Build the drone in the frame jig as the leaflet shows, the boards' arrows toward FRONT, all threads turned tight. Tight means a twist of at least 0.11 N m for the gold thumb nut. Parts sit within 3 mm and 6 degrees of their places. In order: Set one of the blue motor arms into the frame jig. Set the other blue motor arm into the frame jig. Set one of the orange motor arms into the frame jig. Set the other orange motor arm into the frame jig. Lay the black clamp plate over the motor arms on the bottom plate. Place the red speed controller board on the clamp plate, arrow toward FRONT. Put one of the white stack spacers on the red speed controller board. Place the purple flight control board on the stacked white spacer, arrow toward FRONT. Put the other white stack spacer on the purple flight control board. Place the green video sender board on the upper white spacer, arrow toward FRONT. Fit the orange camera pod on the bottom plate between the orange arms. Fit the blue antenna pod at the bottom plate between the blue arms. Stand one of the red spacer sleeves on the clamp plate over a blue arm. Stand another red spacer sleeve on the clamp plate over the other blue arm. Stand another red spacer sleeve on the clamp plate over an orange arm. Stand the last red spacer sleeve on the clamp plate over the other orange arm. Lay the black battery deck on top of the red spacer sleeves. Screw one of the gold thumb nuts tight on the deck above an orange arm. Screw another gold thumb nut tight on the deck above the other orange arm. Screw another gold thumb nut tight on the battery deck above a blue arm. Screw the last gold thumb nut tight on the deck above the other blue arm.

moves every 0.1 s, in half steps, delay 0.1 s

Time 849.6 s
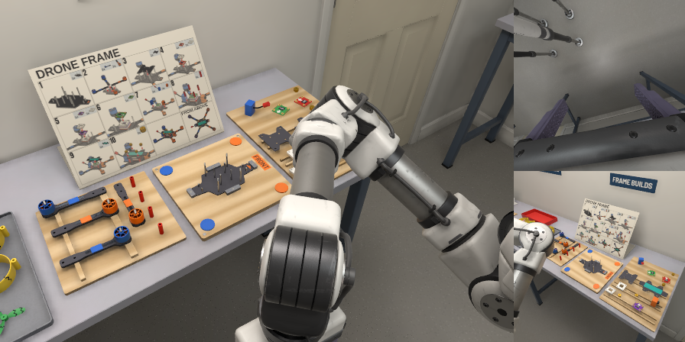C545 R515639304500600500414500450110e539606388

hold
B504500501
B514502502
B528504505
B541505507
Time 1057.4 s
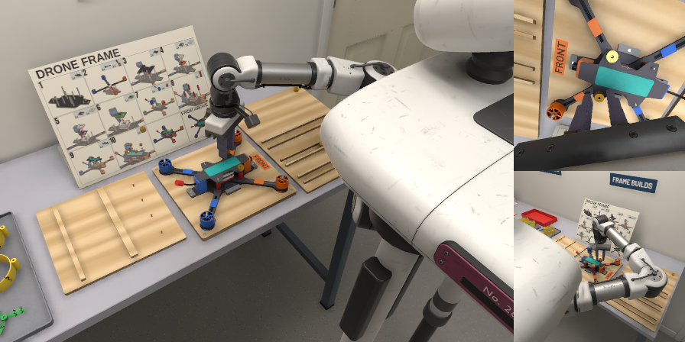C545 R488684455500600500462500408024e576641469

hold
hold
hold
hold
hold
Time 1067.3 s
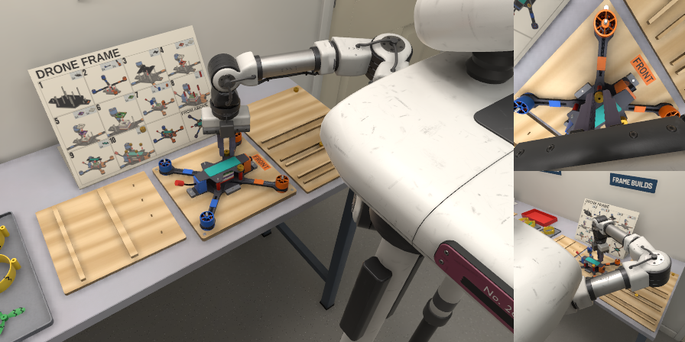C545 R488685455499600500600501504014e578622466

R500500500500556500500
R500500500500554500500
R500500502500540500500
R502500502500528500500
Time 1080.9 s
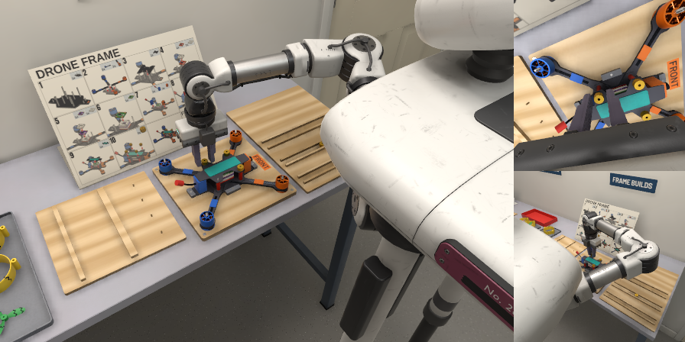C545 R474684446500600500577500564024e562625468

R500500500500372500500
R500500500500372500500e497532506
R500500500500372500500
R500502500498372500500
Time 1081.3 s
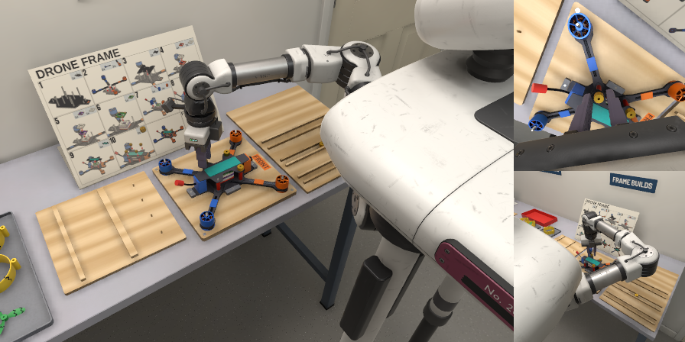C545 R475684446500600500498500600024e562631469

R500500500498372500500
R500500498500372500500
R500500500500372500500
R500500500500372500500
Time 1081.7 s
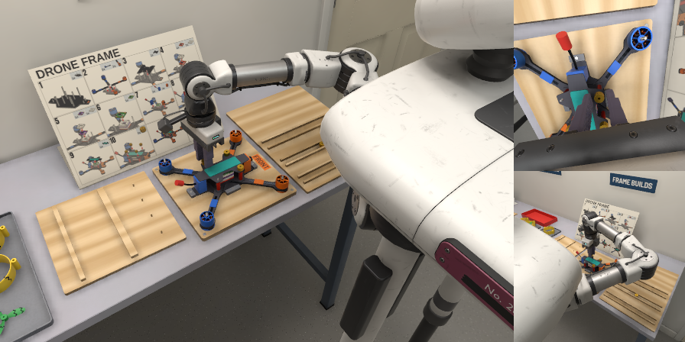C545 R475684446500600500420500561024e562634470

R498500500498374500500
R500500498498374500500e496522501
R500500500500372500500
R500500500500372500500
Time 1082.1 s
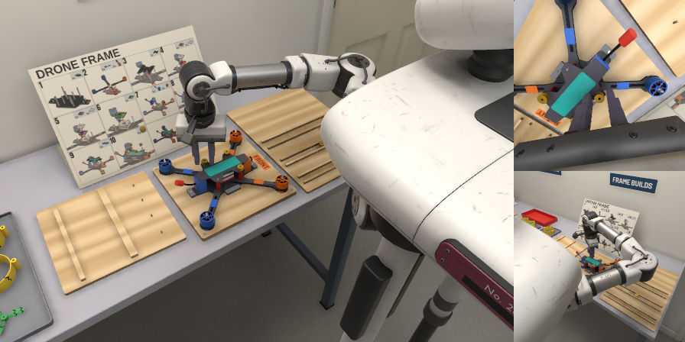C545 R475684446500600500403500477024e561638470

R500500500500372500500
R500500500500372500500
R500500500500376500484
R500500500500398500500
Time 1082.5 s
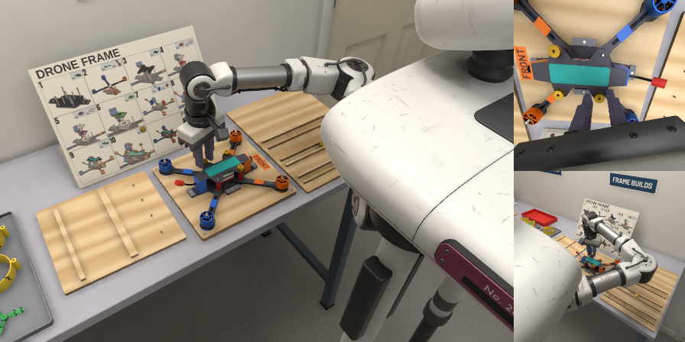C545 R475684446500600500448500415024e561639470

R498500500500424500500
R500500500500458500500e494508499
R500500500
hold
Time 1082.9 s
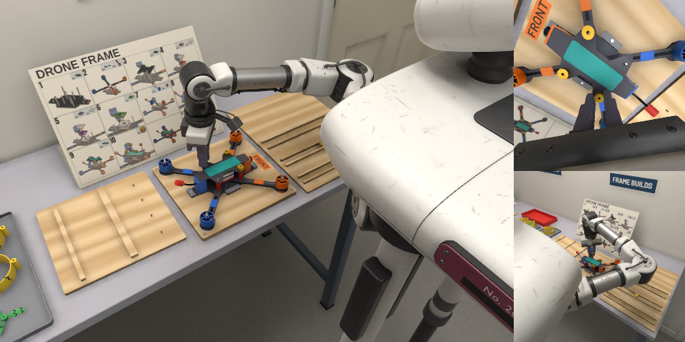C545 R474684446500600500491500400015e560641470

R500500500500500498500
hold
R500500500500500500500
hold
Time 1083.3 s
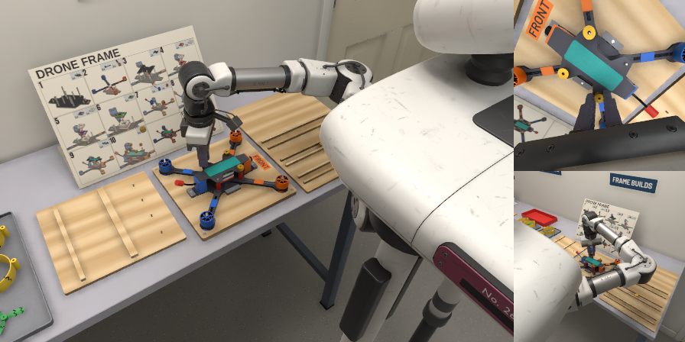C545 R474684446501600500491500400015e560641470

hold
R500500500500526500500
R500500500500554500500
R500502500500588500500
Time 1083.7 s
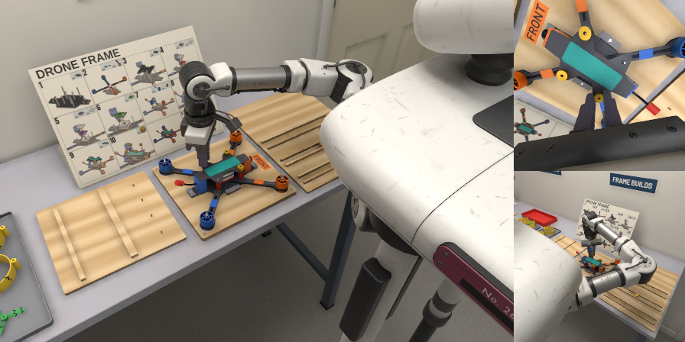C545 R474684446500600500474500403015e560640470

R500502500500610500500
R500502500500624500500
R500502500500628500500
R500502500502628500500
